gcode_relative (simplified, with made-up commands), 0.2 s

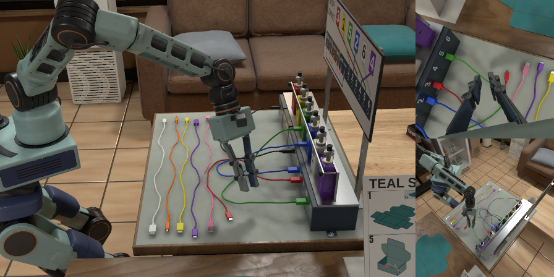R 432 -448 865, 5 -43 -90, -99 -11 0, 20. Base. Camera -139 -1312 1623, 40 75 -52, 87 -49 -3

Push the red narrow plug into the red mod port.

G91 G1 X-19.7 Y-1.3 Z-6.8 A0.5 B0.3 C-9.4 S19.9
